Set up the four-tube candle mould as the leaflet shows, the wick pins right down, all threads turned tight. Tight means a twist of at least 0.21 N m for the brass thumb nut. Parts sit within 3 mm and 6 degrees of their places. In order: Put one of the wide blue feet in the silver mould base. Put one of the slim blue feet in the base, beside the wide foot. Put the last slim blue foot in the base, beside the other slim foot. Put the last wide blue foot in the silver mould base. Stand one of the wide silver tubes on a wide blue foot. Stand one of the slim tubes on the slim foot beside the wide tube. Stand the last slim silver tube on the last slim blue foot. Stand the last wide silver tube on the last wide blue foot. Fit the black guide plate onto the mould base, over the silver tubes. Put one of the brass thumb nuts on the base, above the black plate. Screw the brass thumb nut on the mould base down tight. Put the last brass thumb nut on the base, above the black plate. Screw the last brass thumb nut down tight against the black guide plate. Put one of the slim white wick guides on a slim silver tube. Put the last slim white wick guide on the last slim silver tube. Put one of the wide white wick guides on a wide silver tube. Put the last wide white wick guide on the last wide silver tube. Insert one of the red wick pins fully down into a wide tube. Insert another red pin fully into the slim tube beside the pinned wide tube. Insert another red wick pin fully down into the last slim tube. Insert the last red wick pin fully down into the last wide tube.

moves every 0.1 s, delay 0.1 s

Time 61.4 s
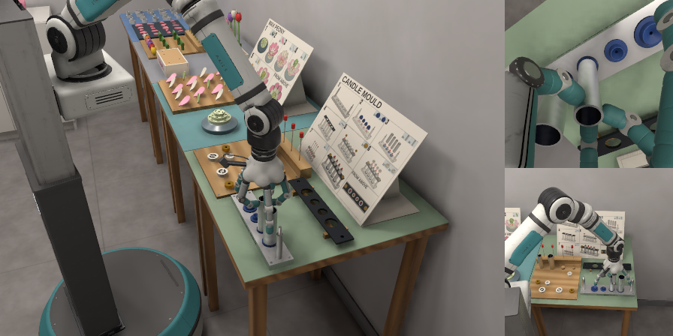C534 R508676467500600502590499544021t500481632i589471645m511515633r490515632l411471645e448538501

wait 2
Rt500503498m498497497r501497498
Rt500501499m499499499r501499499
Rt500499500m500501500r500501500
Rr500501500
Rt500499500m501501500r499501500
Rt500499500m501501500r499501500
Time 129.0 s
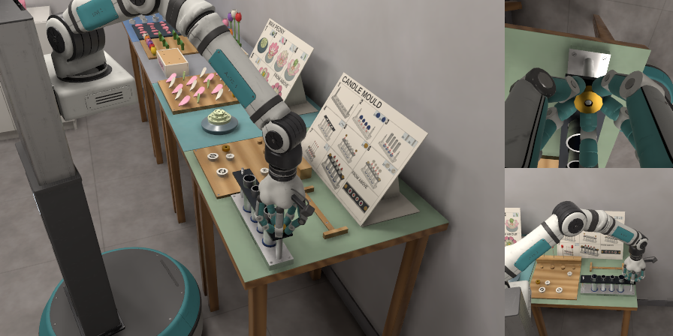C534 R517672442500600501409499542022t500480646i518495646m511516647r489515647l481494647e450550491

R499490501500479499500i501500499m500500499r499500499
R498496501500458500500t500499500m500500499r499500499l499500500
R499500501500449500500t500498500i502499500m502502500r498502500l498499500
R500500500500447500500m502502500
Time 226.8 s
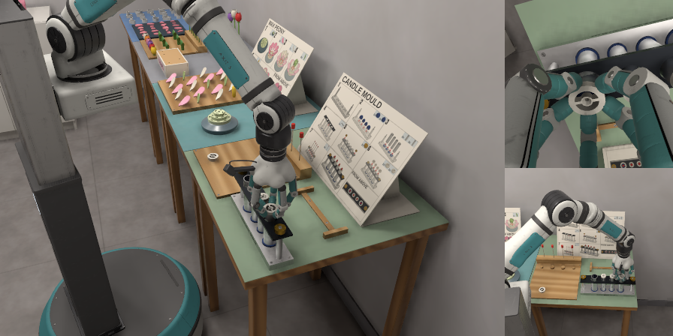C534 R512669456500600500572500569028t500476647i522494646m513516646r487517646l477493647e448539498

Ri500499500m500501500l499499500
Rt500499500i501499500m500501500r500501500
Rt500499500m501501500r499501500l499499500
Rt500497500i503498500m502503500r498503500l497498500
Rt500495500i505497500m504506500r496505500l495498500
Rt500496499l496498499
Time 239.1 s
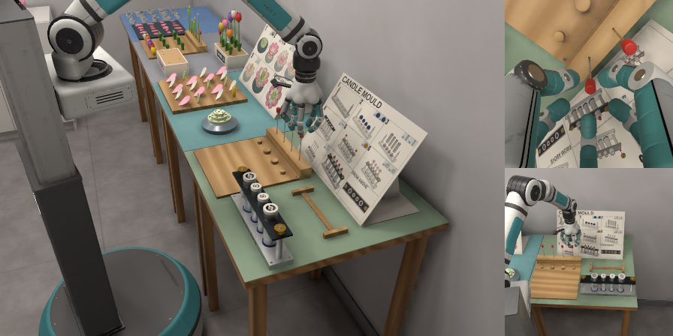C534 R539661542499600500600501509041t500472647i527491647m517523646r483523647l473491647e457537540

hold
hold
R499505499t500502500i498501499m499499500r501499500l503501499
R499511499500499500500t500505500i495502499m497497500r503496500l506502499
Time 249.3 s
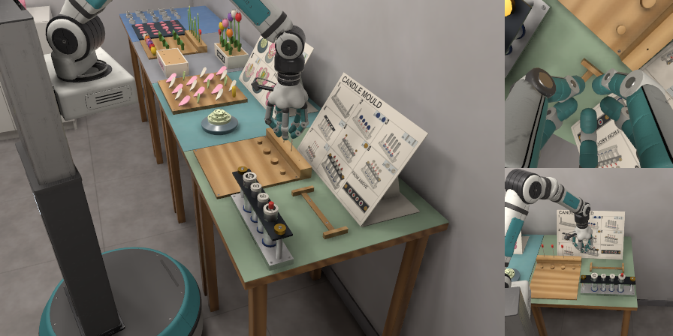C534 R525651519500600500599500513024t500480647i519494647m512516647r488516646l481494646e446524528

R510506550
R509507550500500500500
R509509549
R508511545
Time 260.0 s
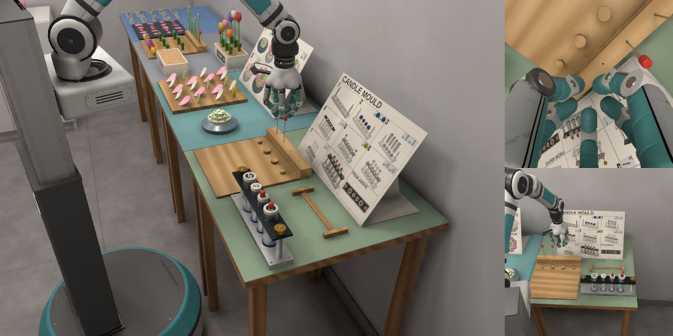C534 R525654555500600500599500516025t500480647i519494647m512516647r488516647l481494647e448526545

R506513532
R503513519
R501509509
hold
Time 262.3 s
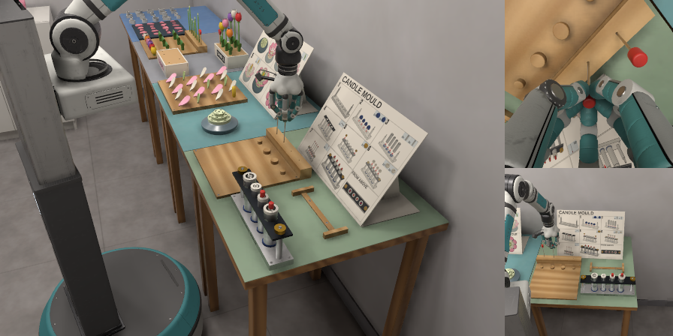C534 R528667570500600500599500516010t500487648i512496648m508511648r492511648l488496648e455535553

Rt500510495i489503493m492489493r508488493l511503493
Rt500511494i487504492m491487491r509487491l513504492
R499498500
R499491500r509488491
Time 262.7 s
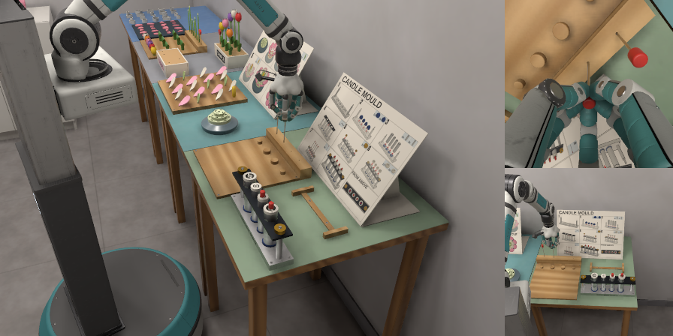C534 R528667570500600500599500516008t500489647i511497647m507510647r493510648l489496647e455535553

R499483499
R499476499
R499472498
R497473491
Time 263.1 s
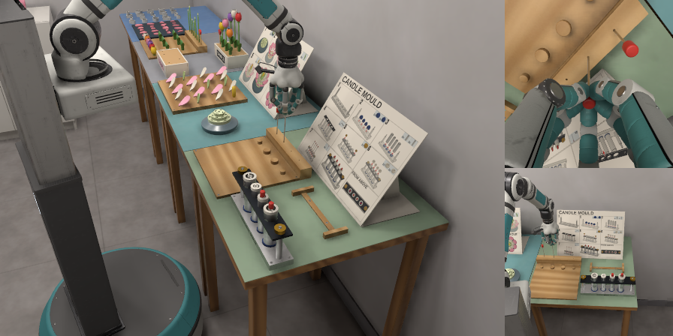C534 R528659570500600500599500516008t500489647i511496647m507510647r493510647l489496647e452532553

R494476481
R491478468
R489478458
R488478452
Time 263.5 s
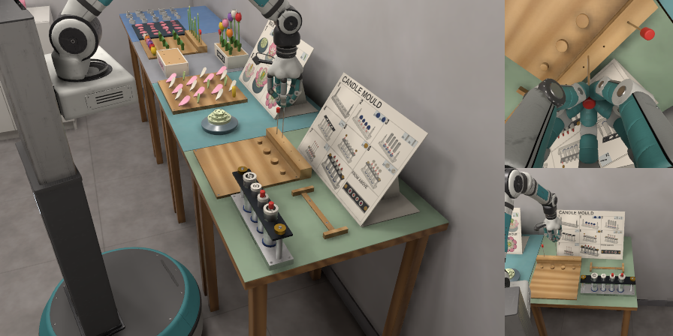C534 R525649560500600500599500516008t500489647i511496647m507510647r493510647l489496647e446525548

R487480451
R486482450
R486483450
R486484449
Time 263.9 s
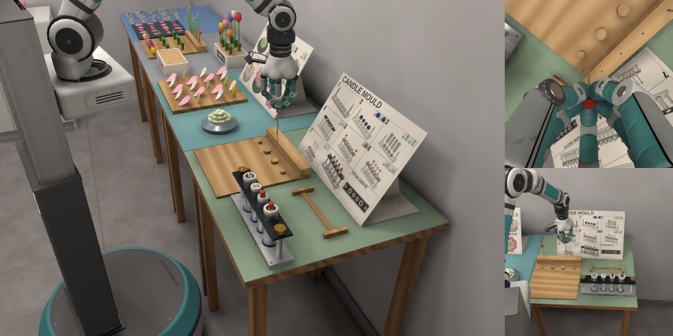C534 R520641539500600501599500516008t500489647i511496647m507510647r493510647l489496647e439518539

R486485449
R486486449
R486487449
R486489448
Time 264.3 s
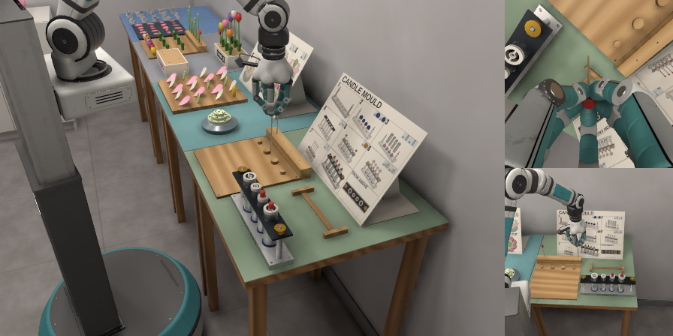C534 R514635517500600501599500516008t500489647i511496647m507510647r493510647l489496647e432514531

R486489448
R486491448
R486493449
R487497453
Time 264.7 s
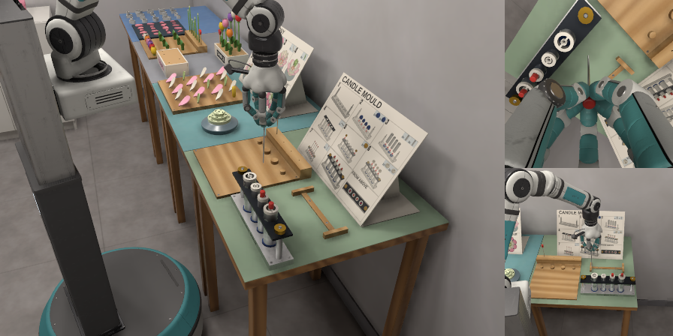C534 R508631494500600501599500516008t500489647i511496647m507510647r493510647l489496647e428512523

R488500459
R492505471i487504492m492488492l512505492
R495508483
R497506493
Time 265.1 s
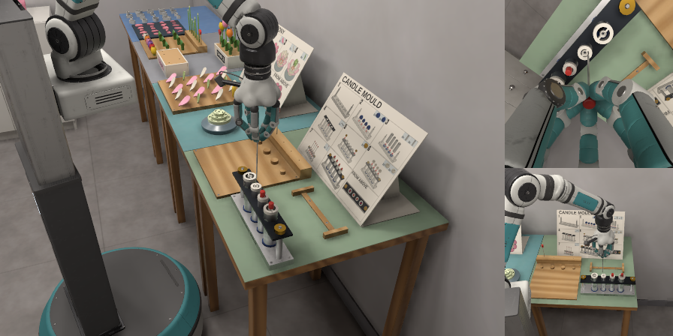C534 R504632478500600501599500516008t500489647i511497647m507510647r493510647l489496647e427513517

hold
hold
hold
hold
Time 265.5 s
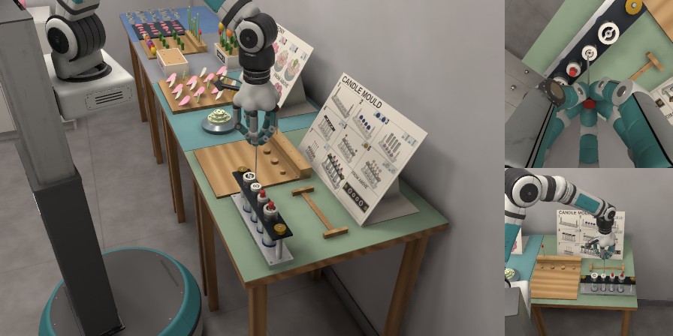C534 R503633477500600500599500516008t500489647i511497647m507510647r493510647l489496646e428514516

R499499501
R499499502
hold
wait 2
R499502500501501499500
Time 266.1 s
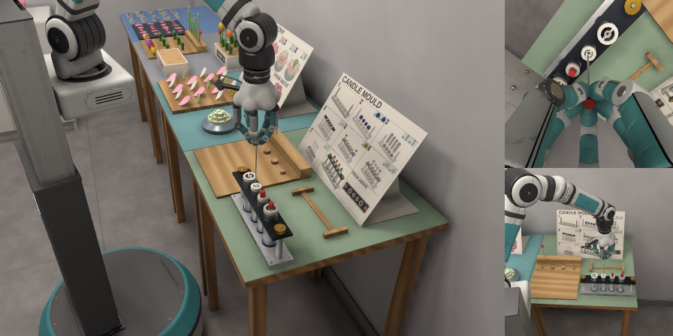C534 R503633478500600500599500516008t500489647i511497647m507510647r493510647l489496646e428514516

R498506500501501498500
R498507500
R498505500
R499505500
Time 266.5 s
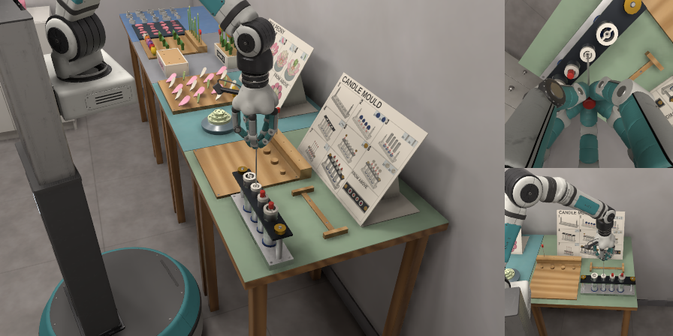C534 R503636478501600501599498515008t500489647i511497647m507510647r493510647l489496646e428514516

R499507500
R499513500
R499519501
R499526501
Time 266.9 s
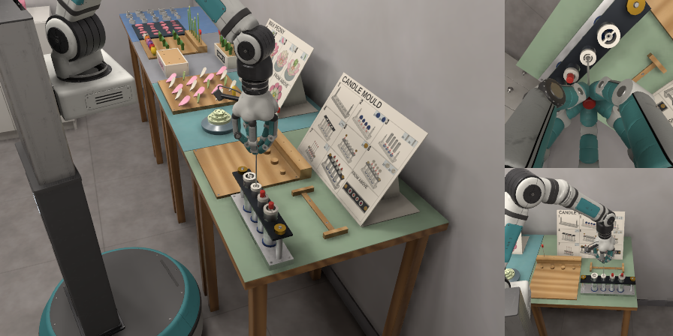C534 R503640478501600501599498515008t500489647i511497647m507510647r493510647l489496646e430515515

R499530500
R499532500
R499531501
R499526501
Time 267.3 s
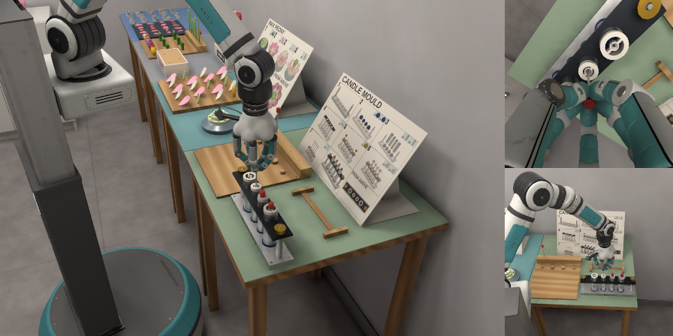C534 R503654478501600501599499515008t500489647i511497647m507510647r493510647l489496646e436520512

R499520500
R499515500
R498512501
R499509501
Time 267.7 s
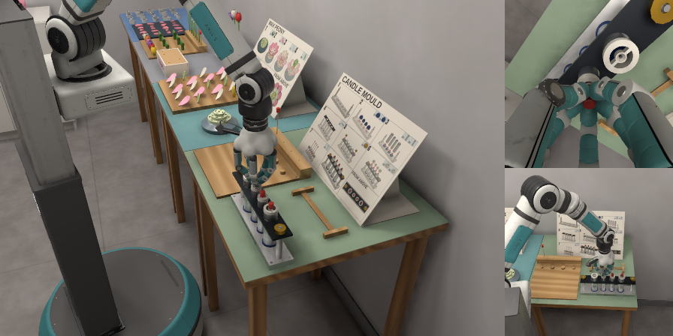C534 R503663478501600501599499515008t500489647i511497647m507510647r493510647l489496646e441525509

R499507500
R499504500
hold
hold
Rt500505497i493502496m496494496r505494496l506502496
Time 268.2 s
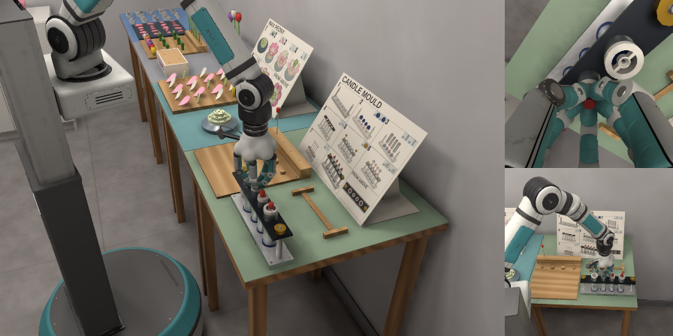C534 R503665478502600501599498515008t500489647i511497647m507510647r493510647l489496646e442527508

Rt500499500i499500500m500499500r500499500l501500500
Ri501500500m500501500r500501500l499500500
Rm500501500r500501500
Rt500500499i501500499m501501499r499501499l499500499
Rt500499500r499501500
Rt500495500i505498500m503504500r497505500l495499500
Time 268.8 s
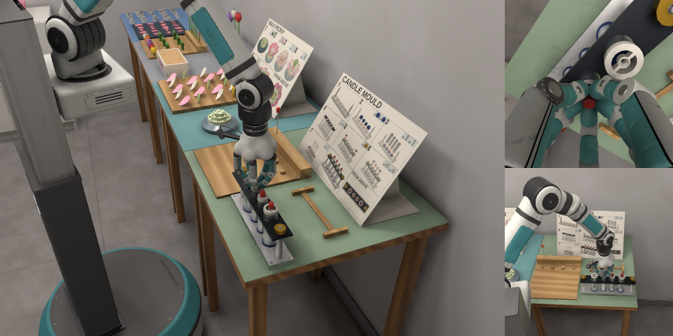C534 R503665478502600501599498515011t500487647i513496647m508511647r492511647l487496647e442527508

Rt500491500i508497500m505507500r495507500l493498500
Rt500493500i508497500m504505500r494508500
Rt500497499i504499500m502503500r495506500l497499500
Ri501500500r499502500
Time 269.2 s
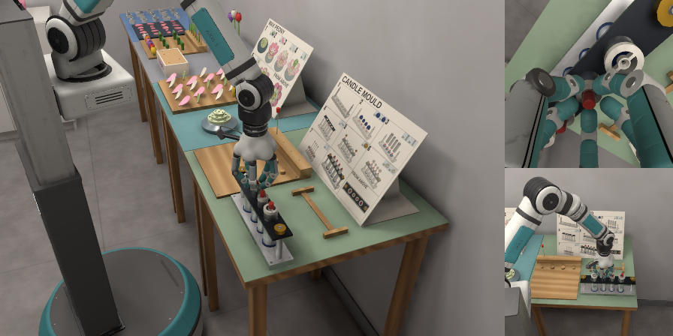C534 R503666478501600501599498515026t500479647i520494646m512517647r488517647l481494646e442527508

Ri499500500m500499500r501499500
R499494501r502498500
R499485501i499500500
R499479504
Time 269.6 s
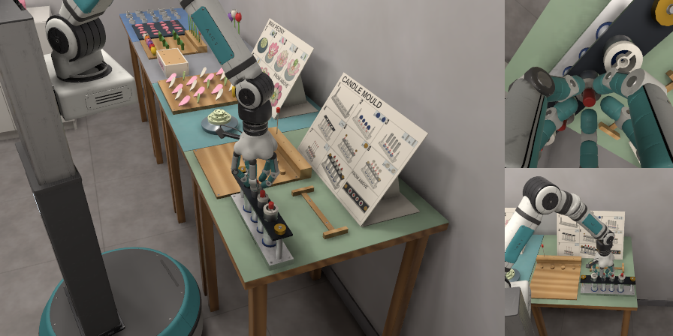C534 R503664478501600501599498515025t500480646i520493646m512516647r488517647l481494646e442527509

R500477511
R503477523
R506480537500499500500
R507485547
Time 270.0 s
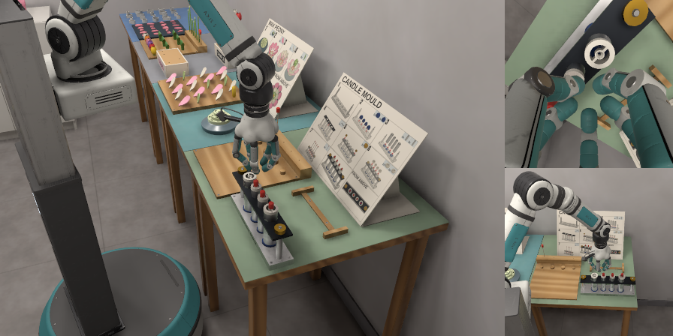C534 R505655485502600501599498516024t500480646i519494646m512516647r488517647l481494646e438521513

R508489552
R509492554
R508495554
R508497553500499500500
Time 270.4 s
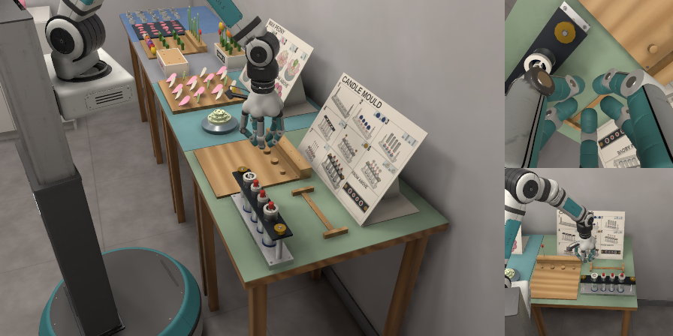C534 R509651507501600500599499516024t500480646i519494646m512516647r488517647l481494646e437518524

R508499553
R509500554
R509500553
R508501553501499500500
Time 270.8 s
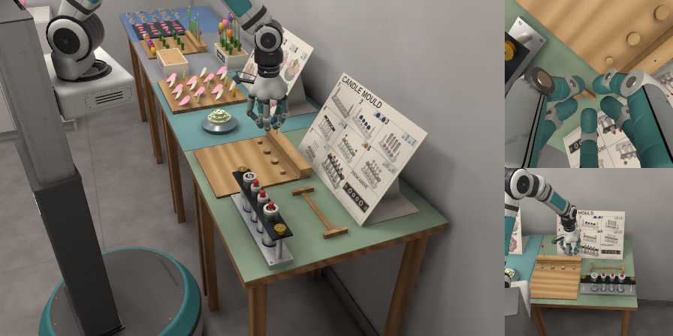C534 R513651531501600500599499517024t500480646i519494646m512516647r488517647l481494646e438517534

R508503553
R508504553
R508505553
R509506552500499500500
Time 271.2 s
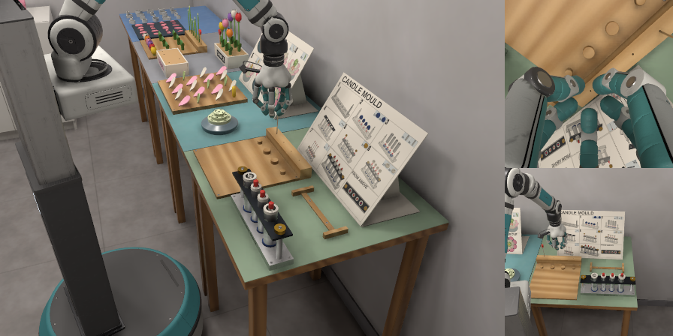C534 R517652554501600500598499518024t500480646i519494646m512516647r488517647l481494646e442520543

R509508552
R508510549
R506512544
R505513533
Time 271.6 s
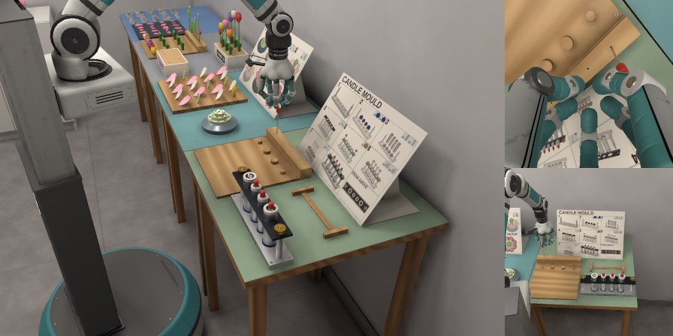C534 R521656576500600499598500519024t500480646i519494646m512516647r488517647l481494646e446526554

R503513521
R502509510
R500504503
hold
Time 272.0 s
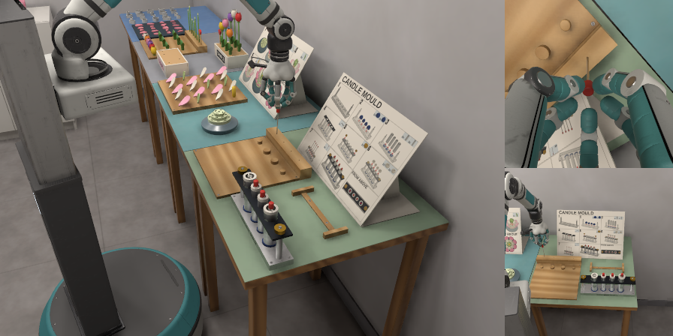C534 R523661585501600500598500519024t500480646i519494646m512516647r488517647l481494646e450531560

hold
hold
R499499498
R499499497
hold
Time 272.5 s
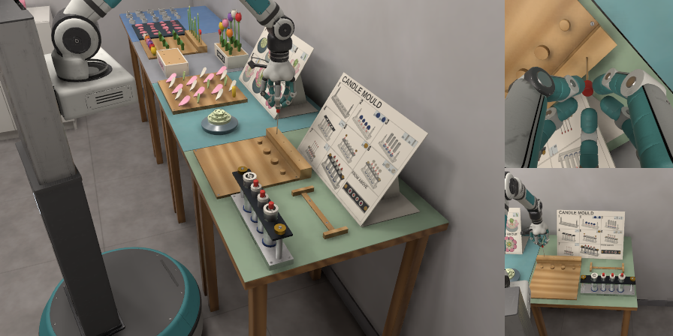C534 R523662585501600500598499519024t500480646i519494646m512516647r488517647l481494646e450532560

hold
hold
R500506499t500503500i497501500m497497500r502497500l503501500
R500512500500500501500t500504500i496502500m496496500r503496500l504501500
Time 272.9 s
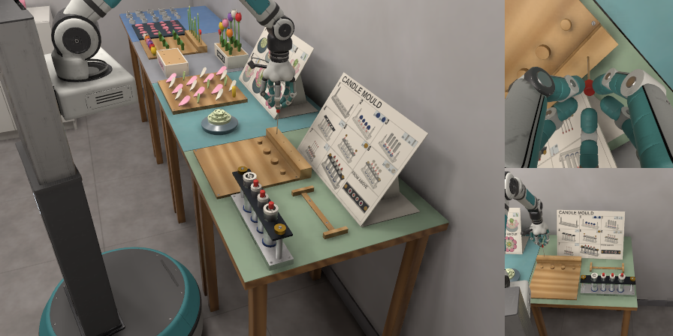C534 R523662584501600500598499519024t500480646i519494646m512516647r488517647l481494646e450531559

R499512500i496502500r503496500l504501500
R499508499t500504500i495502500m496495500r503495500l505501500
R499504499t500504500i495501500m497495500r503495500l505501500
Rt500504501i495501500m497495500r503495500l505502500
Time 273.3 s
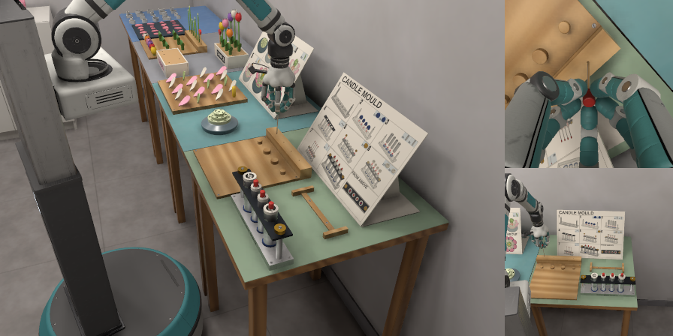C534 R523667584500600500598500519013t500484646i515496647m508511647r491512647l485495647e452534560

Rt500504501i495501500m496495500r503495500l505502500
Rt500501499i497501499m498497498r502498498l502501499
Rt500504496i493503495m495493494r505494495l507502495
Rt500508494i489504492m492489491r508490492l511504492
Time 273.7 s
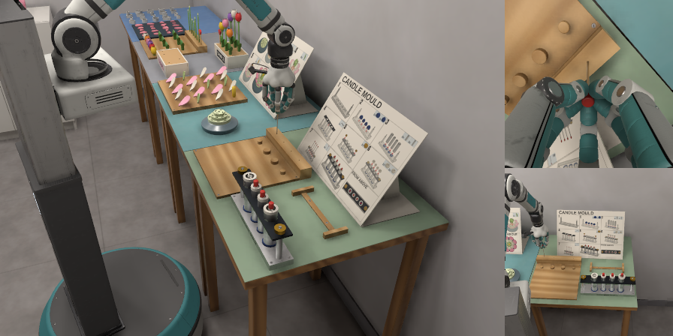C534 R523666584500600500598500519009t500486647i512496648m507509648r493510648l487496648e452534560

Rt500509495i488504492m492489491r508489492l513504492
R499497499m492489492l512504493
R499491499t500508496r507490493
R499483499
